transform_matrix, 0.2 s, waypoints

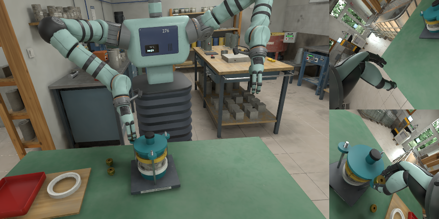R 427 -178 174, 0 0 -100, 99 11 0, 20, tips 20 21 104, 20 57 106, 4 52 104. L 415 306 304, 0 0 -100, -94 33 0, 55, tips 13 -5 105, 20 -73 106, 5 -73 105. Base. Camera 1092 -128 574, -90 11 -42, 15 99 -7
right matrix: -0.114 0.993 0.003 0.427 0.993 0.114 -0.005 -0.178 -0.005 0.002 -1.000 0.174; gripper: 0.020; thumb: 0.020 0.021 0.104; index: 0.020 0.057 0.106; middle: 0.004 0.052 0.104
left matrix: -0.333 -0.943 0.000 0.415 -0.943 0.333 0.002 0.306 -0.002 0.001 -1.000 0.304; gripper: 0.055; thumb: 0.013 -0.005 0.105; index: 0.020 -0.073 0.106; middle: 0.005 -0.073 0.105
base: 0.000 0.000 0.000

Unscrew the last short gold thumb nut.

right matrix: -0.448 0.894 0.003 0.427 0.894 0.448 -0.002 -0.177 -0.003 0.002 -1.000 0.174; gripper: 0.006; thumb: 0.012 0.046 0.096; index: 0.018 0.041 0.101; middle: 0.005 0.045 0.101
left matrix: -0.333 -0.943 -0.001 0.415 -0.943 0.333 0.000 0.306 0.001 0.001 -1.000 0.303; gripper: 0.056; index: 0.020 -0.074 0.106
